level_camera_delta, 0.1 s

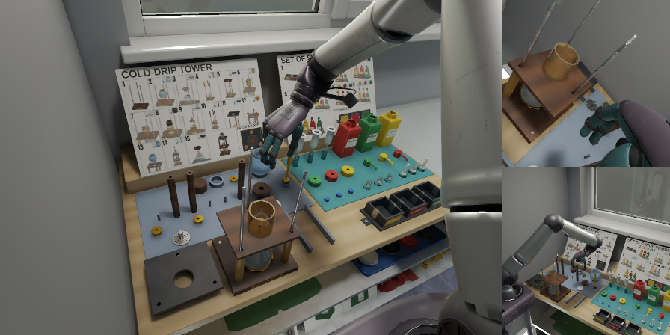R 96 397 540, -3 100 2, -76 -1 -65, 56, tips 15 11 124, 24 82 125, 6 82 126, -10 40 66, -21 39 59. Base. Camera 1383, 4 63 78, 100 -6 0

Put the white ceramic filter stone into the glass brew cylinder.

R501564502501500500501t500500500i500500500m500500500r500500500l500500499 B500500500
